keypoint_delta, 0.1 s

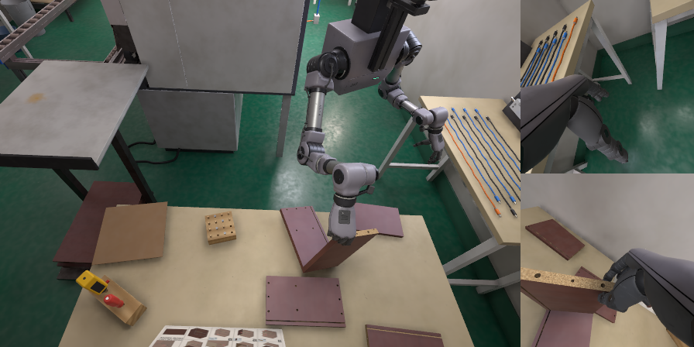R 286 794 354, 0 100 0, -4 0 -100, 3, tips 16 34 124, 22 60 125, 5 45 63, -12 43 56, -28 40 51. L 914 1028 947, -11 98 18, -53 -21 82, 96, tips 15 12 123, 26 -104 125, 5 -106 125, -16 -106 122, -40 -102 103. Base. Camera 1855, 3 79 61, 100 -3 0

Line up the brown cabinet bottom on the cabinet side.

R477498500500500494500500503t510527488i498473486r500500500l500500500 L500500499t500500500i500498499m500500500r500500500l500500500 B500500500
